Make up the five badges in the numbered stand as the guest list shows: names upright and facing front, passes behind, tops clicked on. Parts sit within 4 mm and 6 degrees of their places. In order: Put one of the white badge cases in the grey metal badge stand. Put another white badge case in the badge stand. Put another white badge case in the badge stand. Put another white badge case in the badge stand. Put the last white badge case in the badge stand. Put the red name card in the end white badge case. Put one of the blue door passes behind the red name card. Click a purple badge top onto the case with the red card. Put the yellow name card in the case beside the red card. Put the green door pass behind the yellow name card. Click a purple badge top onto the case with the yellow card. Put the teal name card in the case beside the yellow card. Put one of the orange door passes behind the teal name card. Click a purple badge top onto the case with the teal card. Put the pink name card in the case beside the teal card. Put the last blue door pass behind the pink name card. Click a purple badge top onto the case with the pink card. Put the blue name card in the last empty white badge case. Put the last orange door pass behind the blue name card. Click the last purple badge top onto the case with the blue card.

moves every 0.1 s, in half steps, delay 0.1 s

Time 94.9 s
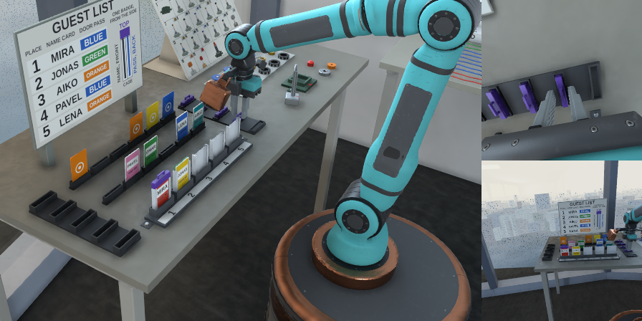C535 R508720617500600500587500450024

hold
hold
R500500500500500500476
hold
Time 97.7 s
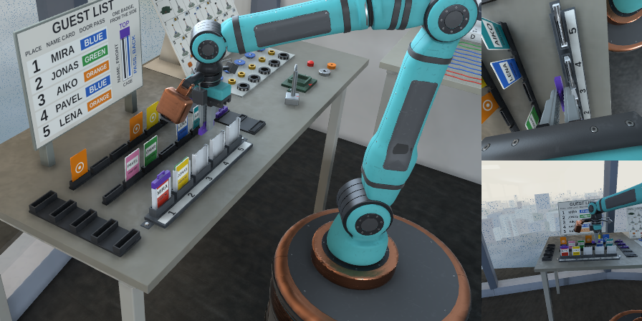C535 R484695555500600501587500450009

R444494358
R450498369
R462506401
R476512431
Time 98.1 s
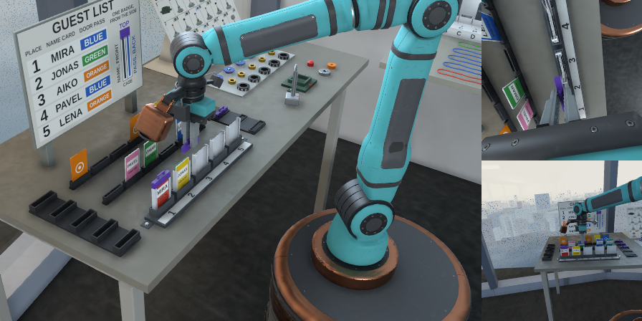C535 R475694534500600501587500450009

R488510462
R495506482
hold
hold
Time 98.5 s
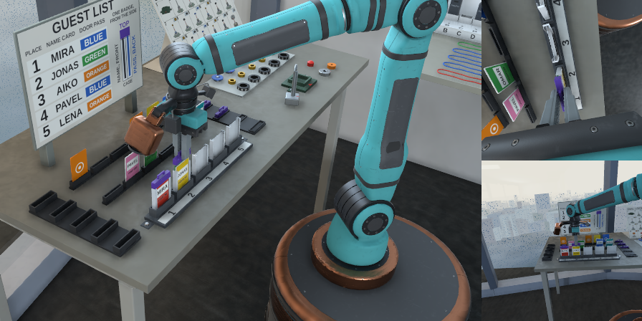C535 R473696527500600500587500450009

R502498501
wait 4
R503496503
hold
hold
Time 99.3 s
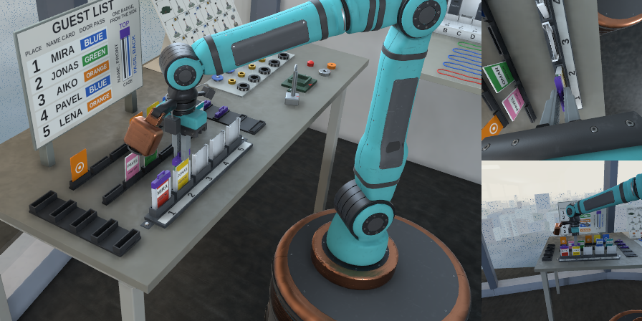C535 R473696527500600500587500450009

R504498502
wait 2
R502502501
R502506501
R502510501
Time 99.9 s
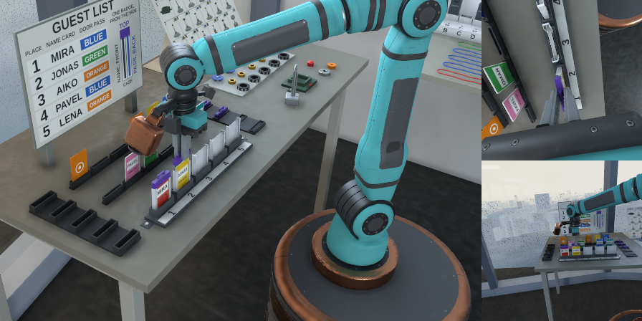C535 R473697527500600500587500450009

R504514502
R504516502
R504518502
R502520501
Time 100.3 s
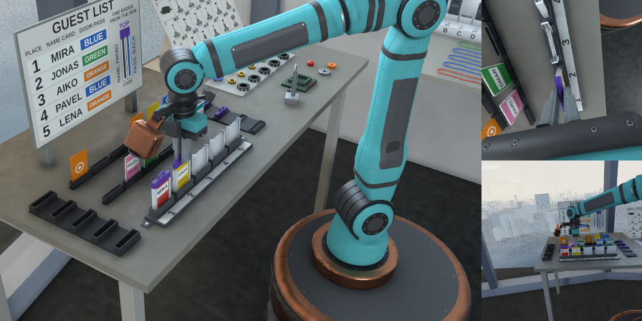C535 R473699528500600500587500450009

R502522501
R502522501
R502528501
hold
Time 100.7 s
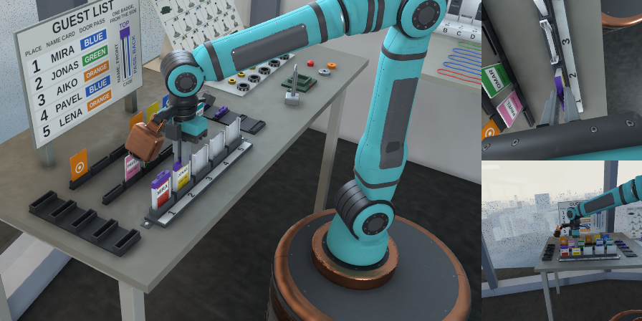C535 R473701527500600499587500450009

R502524501
R502514501
R502502501
R504488502
R504476502
R504472502
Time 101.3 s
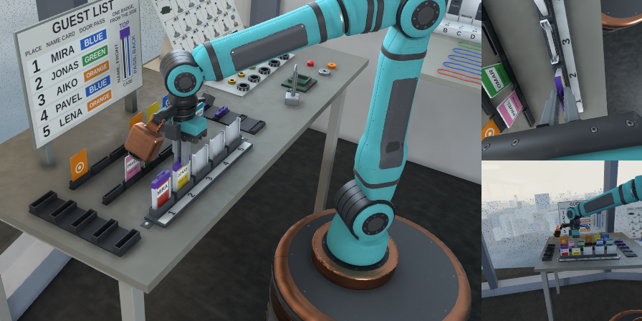C535 R473700527500600500587499450009

hold
hold
hold
hold
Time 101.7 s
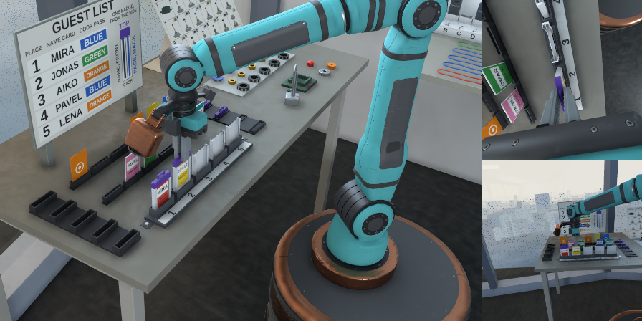C535 R473697528500600499587500450009

R504506502
R504514502
R502518501
R502514501
R502508501
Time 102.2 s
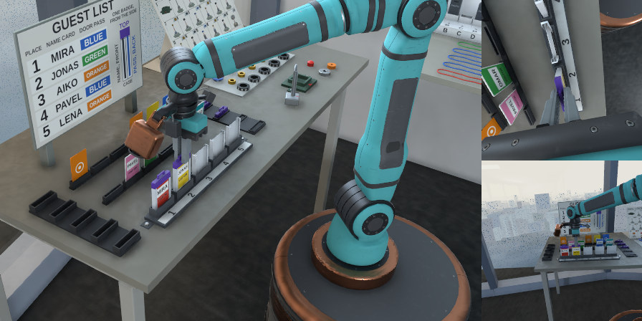C535 R473700528500600499587500450009

hold
hold
hold
R502498501500500500515
hold
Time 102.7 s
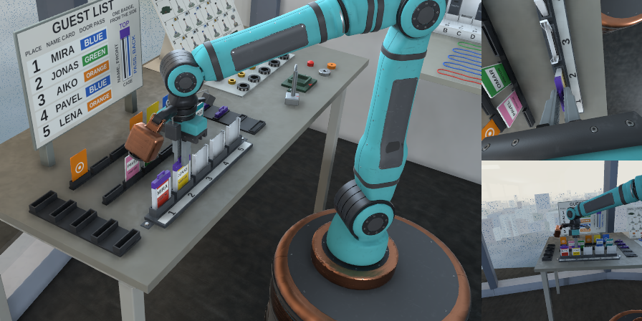C535 R473700527500600500587500450009

hold
hold
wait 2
R504474502
R503452503
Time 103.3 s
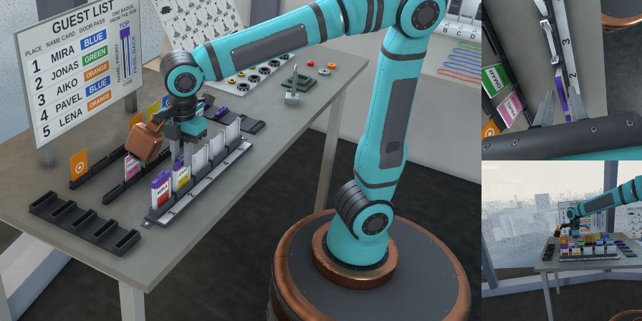C535 R473700527500600500587500450024

R505440519
R506446542
R510466578
R511484611
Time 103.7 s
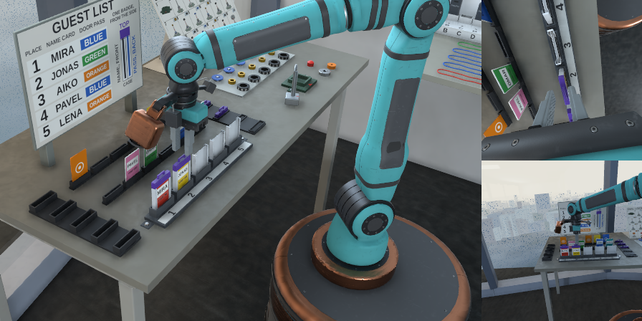C535 R473692532500600499587500450024

R514500635
R515506646
R516508649502500501500
R515510651
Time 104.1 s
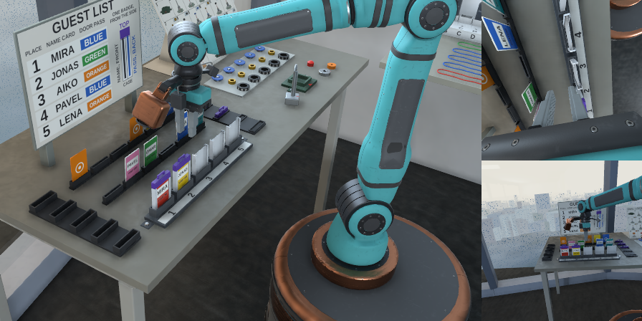C535 R475693554500600499587499450024

R515510651
R515512652
R516512653
R515512651
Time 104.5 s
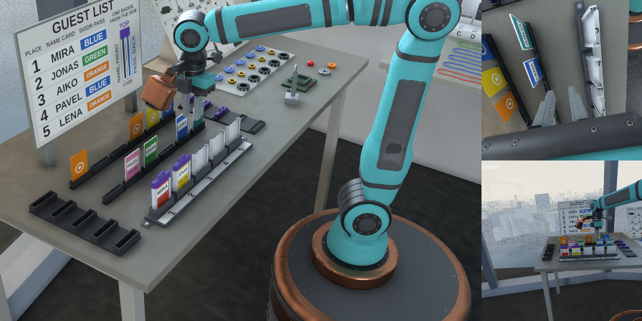C535 R476695577500600499587500450024

R515512642
R512512627
R510514598
R508514567
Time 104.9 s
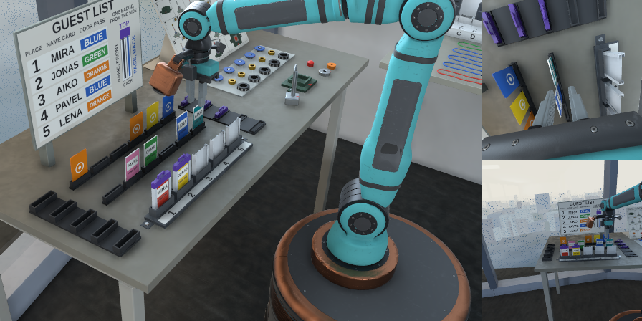C535 R478697597500600499587500450024

R506510537
hold
hold
hold
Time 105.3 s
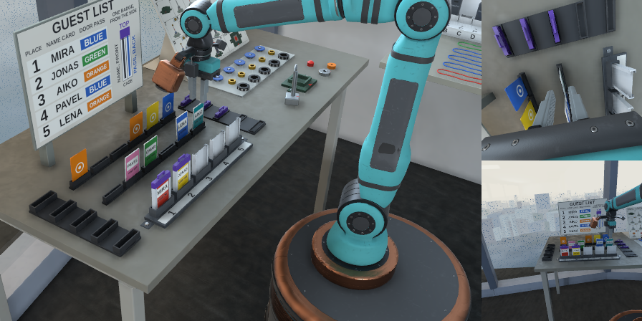C535 R478698602500600500587500450024

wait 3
R501498498
hold
hold
R501510498
R501520498
R503528499
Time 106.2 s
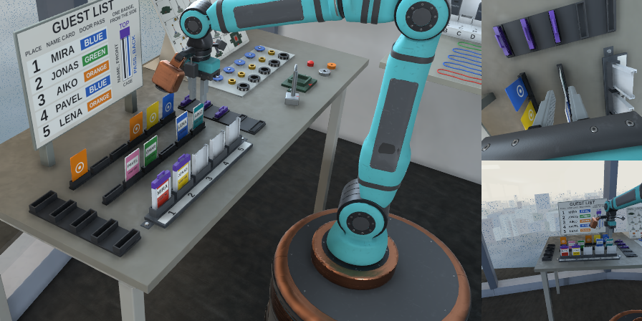C535 R478699601500600500587500450024

R503528499
hold
R503510499
hold
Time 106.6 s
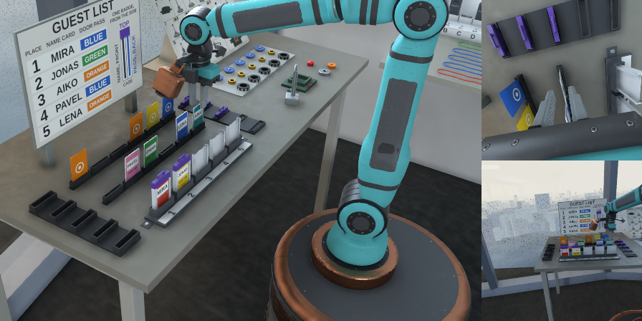C535 R478703601500600500587500450024

R500500500500500500476
hold
hold
R503498499
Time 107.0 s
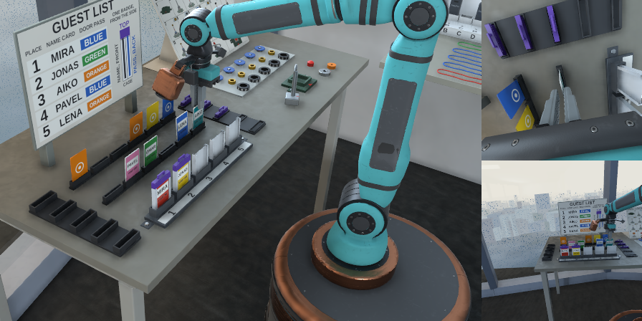C535 R478703601500600500587500450001

hold
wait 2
R502476501
R502450501
R501418498
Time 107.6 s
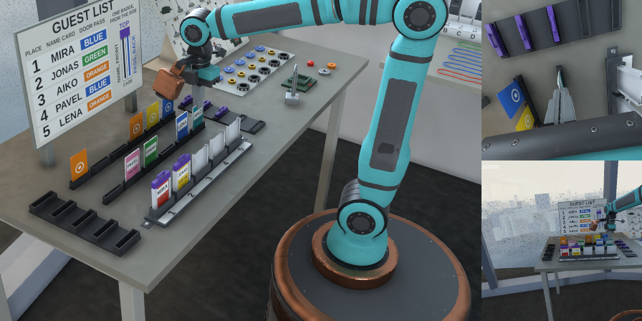C535 R478702601500600500587500450001

R503396493
R502386486
R503390477
R504416460
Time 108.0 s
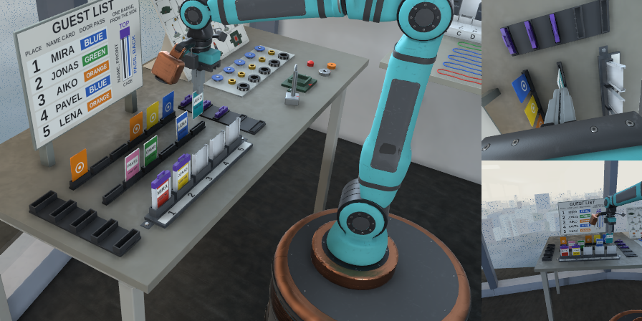C535 R478687600500600500587500450001

R508448442
R510474411
R512490383
R515496360
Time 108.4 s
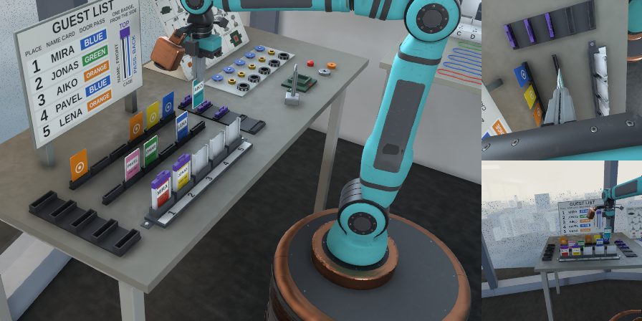C535 R479679591500600500587500450001

R515500350
R516500343
R516500343
R515502350
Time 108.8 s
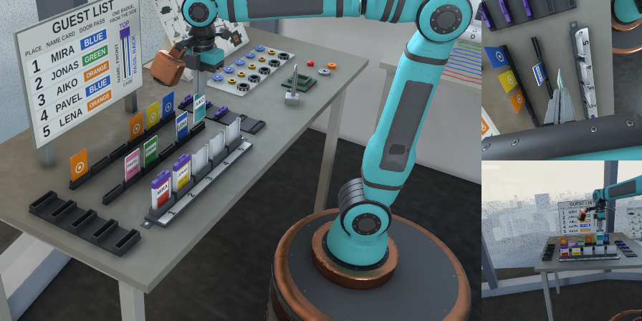C535 R481679568500600501587500450001

R515504365
R512510396
R509512430
R504512460
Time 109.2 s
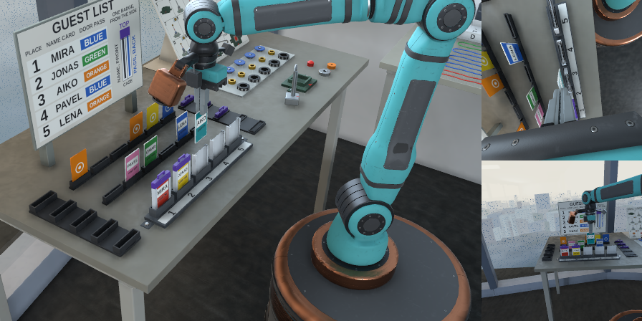C535 R483680548500600501587500450001

hold
hold
hold
hold
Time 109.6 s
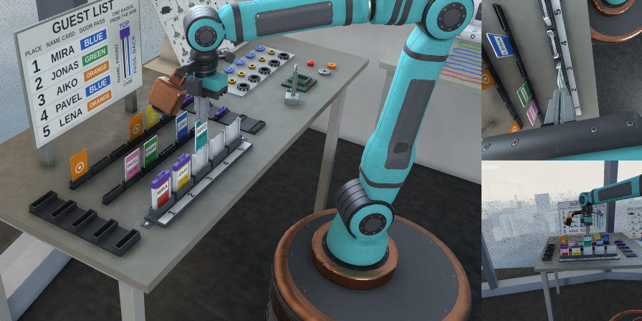C535 R483681545500600500587500450001

R502502501
R504508502
R504514502
R503518499
R503528499
